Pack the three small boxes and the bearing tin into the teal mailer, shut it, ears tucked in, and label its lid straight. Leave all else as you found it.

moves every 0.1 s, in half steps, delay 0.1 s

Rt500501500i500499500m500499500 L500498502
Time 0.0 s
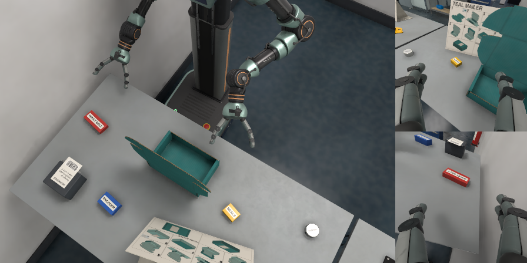C567 R388823457455549426411470534126t500425646i512574647m488574647e452762562 L521787363491550414400496508126t500575645i512426647m488426647e586753465

R495498484510494500500t500509500i500491500m500491500
R490494458522482501500t500512500i500488500m500488500
R483490437534472500500t500511499i500489499m500489499
R480490427540468498500t500508499i500490499m500490499
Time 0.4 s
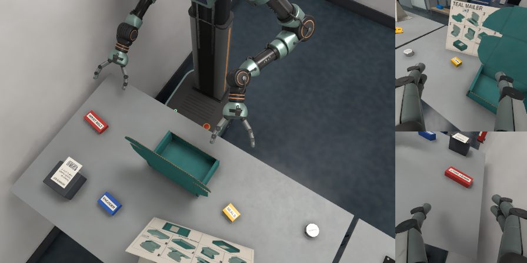C567 R387822451460556427409466524111t500435646i512563647m488563647e450764560 L521787363491550414400496508126t500575645i512426647m488426647e586753465

R478490427542466498500t500506500i500489500m500489500
R479490431540464496500t500506500i500489500m500489500
R477490433538464496500t500506500i500495500m500495500
R475490435538464494500t500507500i500496500m500496500
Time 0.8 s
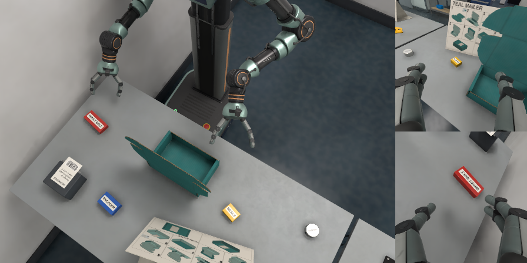C567 R383821436478576439407465491090t500444646i512551647m488551647e439771543 L521787363491550414400496508126t500575645i512426647m488426647e586753465

R473490439536462492500t500499500
R469488439536460492500t500505501i500491500m500491500
R467490446534460490500t500502500i500499500m500499500
R463488448531460486500t500507500i500496500m500496500
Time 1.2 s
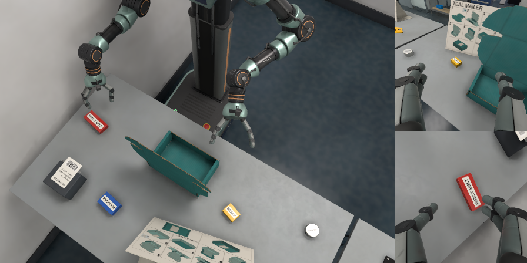C567 R378820424496590456412476458080t500448646i512545647m488545647e423773520 L521787362491550414400496508126t500575645i512426647m488426647e586752465

R458490454527460485500t500502499i500503500m500503500 L500498502
R454492458525460483500
R462502470519468485500
R477516483511480489500
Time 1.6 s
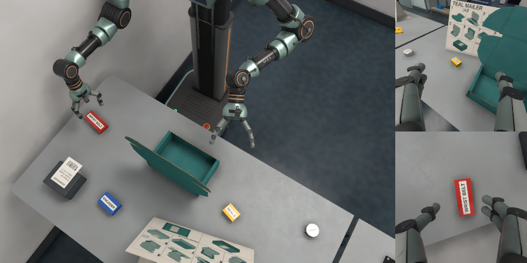C567 R370819414516596476426495432079t500451645i512547647m488547647e406764498 L521787362491550414400496508126t500575645i512426647m488426647e586753465

R490524496506492496500
hold
hold
hold
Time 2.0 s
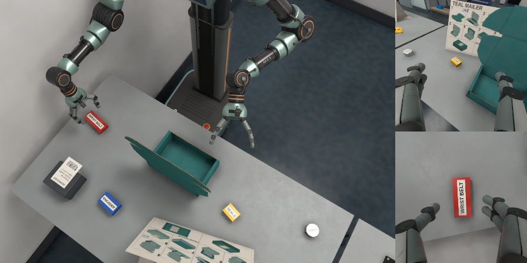C567 R368822413520596481430500428079t500451645i512547647m488547647e400758490 L521787362491550414400496508126t500575645i512426647m488426647e586752465

R500500500
R500500500
hold
R502512502
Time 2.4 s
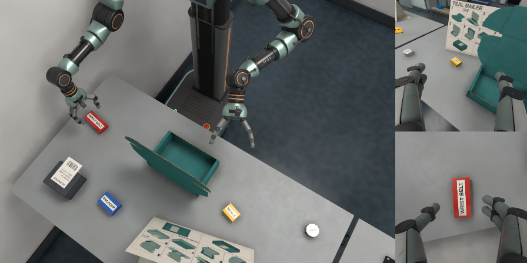C567 R368822413520596481430500428079t500451645i512547647m488547647e400758490 L521787362491550414400496508126t500575645i512426647m488426647e586752465

R504538500
R506558500
R506562498
R506556496
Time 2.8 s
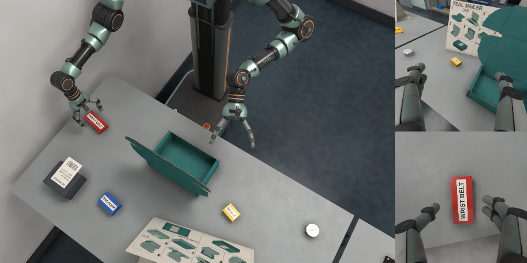C567 R369831412520596481430500428080t500451645i512547647m488548647e400757488 L521787362491550414400496508126t500575645i512426647m488426647e586752465

R506546498498498500500
R504528500
hold
hold
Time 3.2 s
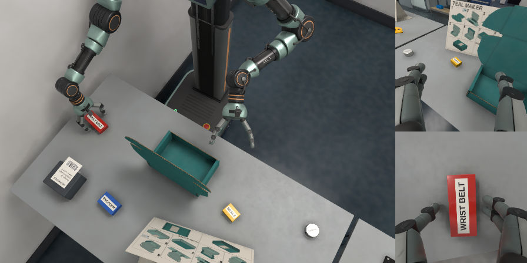C567 R370840412520596481431500428080t500451645i512548647m488548647e399754484 L521787362491550414400496508126t500575645i512426647m488426647e586752465

hold
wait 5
Rt500509500i500492500m500492500
Rt500513500i500488500m500488500
Ri500488500m500488500
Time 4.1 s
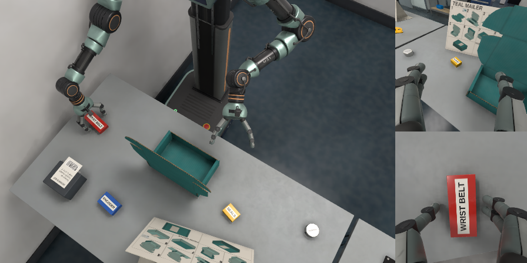C567 R370840412520596481431500428076t500453645i512546647m488546647e399753484 L521787362491550414400496508126t500575645i512426647m488426647e586752465

Rt500511500i500488500m500488500
Rt500511500i500488500m500488500
Rt500511500i500488500m500488500
Rt500502499i500499499m500499499
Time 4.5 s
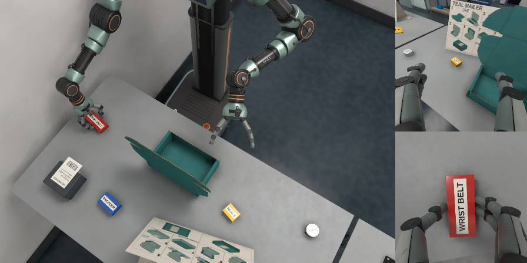C567 R370840412520596481431500428047t500467645i512532647m488532647e399754484 L521787362491550414400496508126t500575645i512426647m488426647e586752465

Rt500508498i500495498m500495498
Rt500515496i500490497m500490497
Rt500516496i500489498m500489498
Rt500517495i500487497m500487497
Ri500486497m500486497
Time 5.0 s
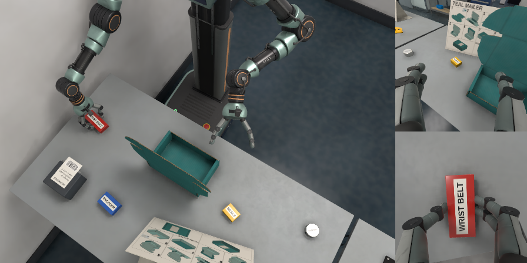C567 R370840412520596481431500428044t500469645i512531646m488531646e399753484 L521787362491550414400496508126t500575645i512426647m488426647e586752465

Rt500516496
hold
R500488502
R500476504
R504456508500502500500
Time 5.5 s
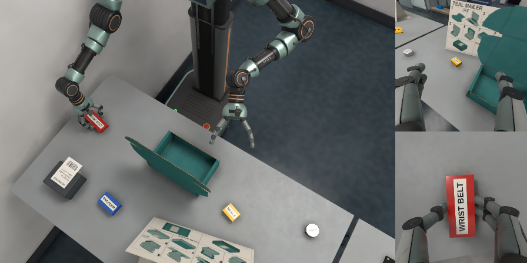C567 R370838411520596481431500428044t500469645i512530646m488530646e399754485 L521787362491550414400496508126t500575645i512426647m488426647e586752465

R513436515502504500500
R525430527502508502500
R540442544502512504500
R555454559502516502500
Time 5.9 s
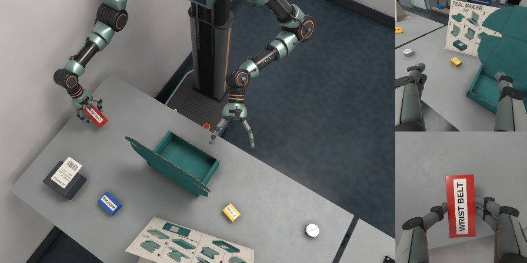C567 R373827415518596481428499431044t500469645i512530646m488530646e404760492 L521787362491550414400496508126t500575645i512426647m488426647e586752465

R562460573502520502500
R568460585502524500500
R569458593500524500500
R569458595500524498500
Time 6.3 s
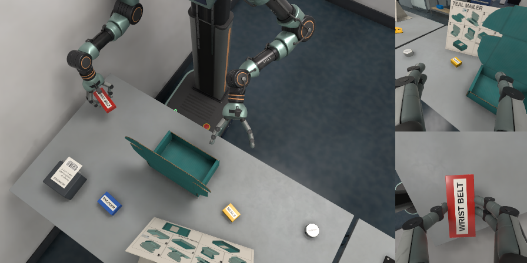C567 R385818430513597479418499442044t500469645i512530646m488530646e417770508 L521787362491550414400496508126t500575645i512426647m488426647e586752465

R567460595500524498500
R567460597498526496500
R562462589498524496500
R554466577500520496500
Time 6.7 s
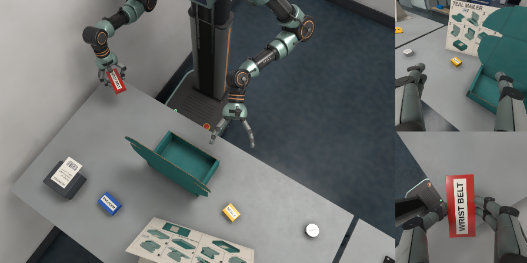C567 R399810449510596475410499457044t500469645i512530646m488530646e431773528 L521787362491550414400496508126t500575645i512426647m488426647e586753465

R543472564500516498500
R530480547500512498500
R517490527
R506496510
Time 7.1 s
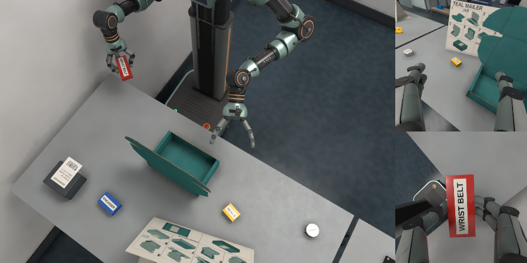C567 R407804461509596474406500467044t500469645i512530646m488530646e441771540 L521787363491550414400496508126t500575645i512426647m488426647e586753465

hold
hold
hold
hold
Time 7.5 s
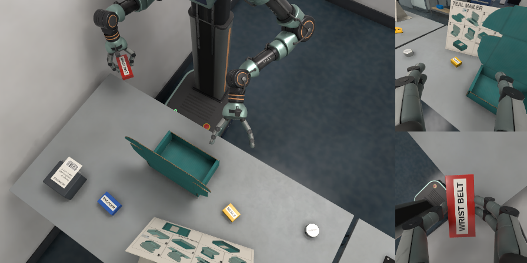C567 R407804461509596474406500467044t500469645i512530646m488530646e442771541 L521787362491550414400496508126t500575645i512426647m488426647e586753465

B501501502
B505503510
B512506522
B519511536
B526515549
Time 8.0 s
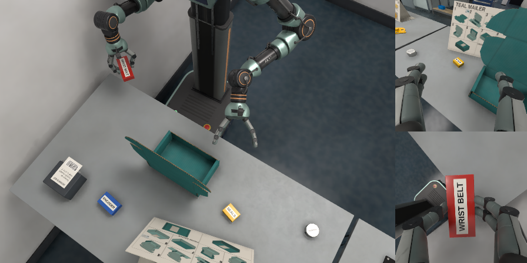C567 R409804458510596474407500464044t500469645i512530646m488530646e441771537 L525787362493549413400496506126t500575645i512426647m488426647e587753465

B531519559
B536522568
B538524574
R502498502 B540525580
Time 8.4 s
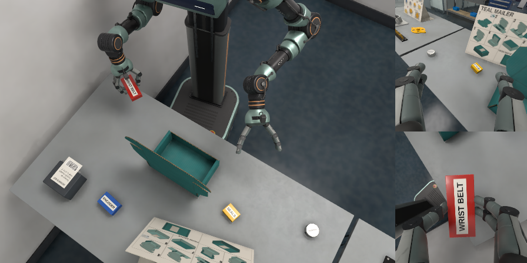C567 R418805430514596476413500450044t500469645i512530646m488530646e438771515 L549787355507550414401496490126t500575645i512426647m488426647e594753467

B541526582
B540525578
B539525576
B535522568
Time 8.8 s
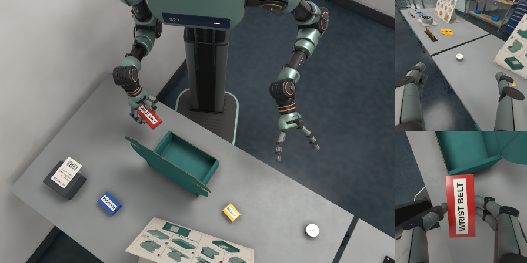C567 R440804397519596480427500432044t500469645i512530646m488530646e440771483 L584787352526550417406496467126t500575645i512426647m488426647e602753472

B532520562
B526515549
B519511537
B512507525
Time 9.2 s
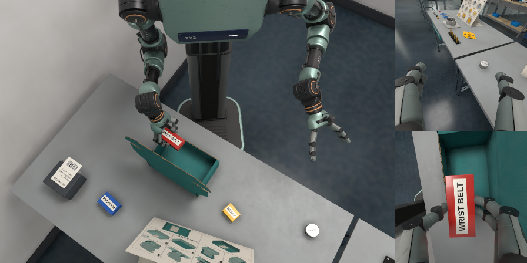C567 R462805374522596484440500420044t500469645i512530646m488530646e447771460 L612788355540550423413496451126t500575645i512426647m488426647e608752477

hold
hold
hold
hold
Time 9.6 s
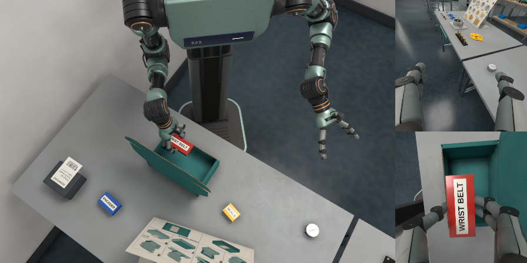C567 R468804370523596485444500417044t500469645i512530646m488530646e448771455 L618787358544550425415496448126t500575645i512426647m488426647e609752479

hold
hold
hold
hold
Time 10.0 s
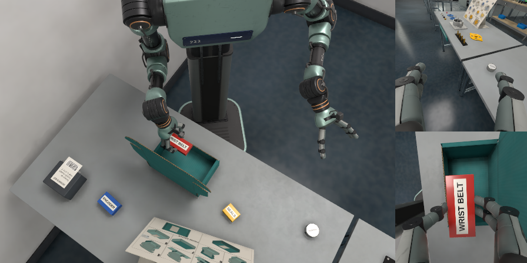C567 R467804370523596485444500417044t500469645i512530646m488530646e448771455 L618787358544550425415496448126t500575645i512426647m488426647e609753479

hold
R486514491
R477530479
R473538473
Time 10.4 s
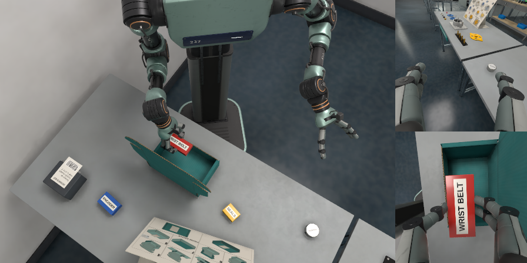C567 R467805369523596485444500417044t500469645i512530646m488530646e447771454 L618787358544550425415496448126t500575645i512426647m488426647e609753479

R475536477
R483534485
R492532494
R498520500
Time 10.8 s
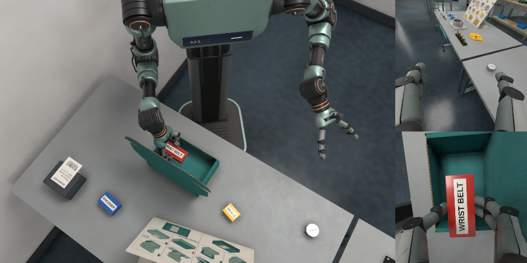C567 R462813364523596485444501417044t500469645i512530646m488530646e438771450 L617787357544550425415496448126t500575645i512426647m488426647e609753479

hold
hold
hold
R502522500498498500500
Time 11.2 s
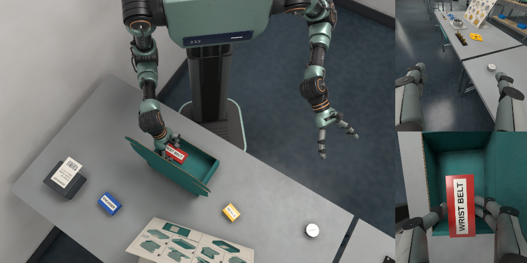C567 R462816364523596485444500417044t500469645i512530646m488530646e438771451 L618787358544550425415496448126t500575645i512426647m488426647e609753479

R504548500
R504566500
R504566498
R502566500
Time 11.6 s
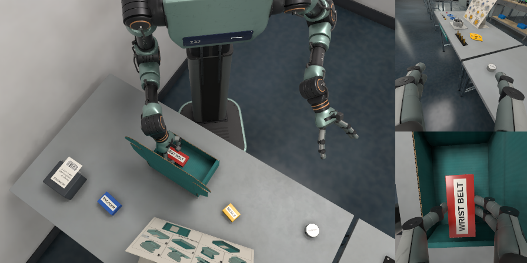C567 R463826364523596484444500417044t500469645i512530646m488530646e440771452 L618787358544550425415496448126t500575645i512426647m488426647e609753479

R500562500
R498548500
R498532502
R498516502
